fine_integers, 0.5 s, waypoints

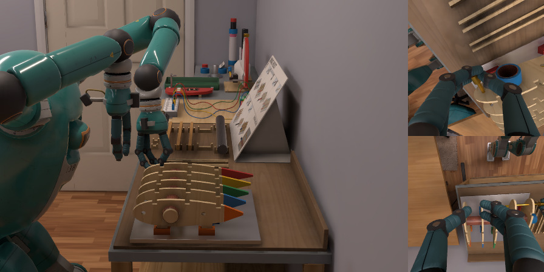R 315 -307 201, 0 0 -100, 0 100 0, 15, tips 0 -17 146, 12 15 147, -12 15 146. L 374 -58 79, 9 -15 -98, 87 -46 15, 0, tips 0 11 145, 12 4 142, -12 -14 147. Base. Camera 504 -1585 628, 0 96 -29, 100 0 1
31546,-30664,20100,-75,-31390,66,1469,0,-1656,14570,1152,1526,14652,-1152,1519,14618,37417,-5795,7926,25439,15233,-35,0,0,1050,14461,1152,404,14213,-1151,-1358,14701,0,0,0

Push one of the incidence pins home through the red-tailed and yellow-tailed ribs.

31536,-30682,20070,-69,-31353,-103,1385,0,-1651,14525,1151,1538,14648,-1152,1442,14611,37423,-7195,7926,25590,15098,201,0,0,-628,13670,1152,930,13826,-1151,1216,13404,0,103,-9
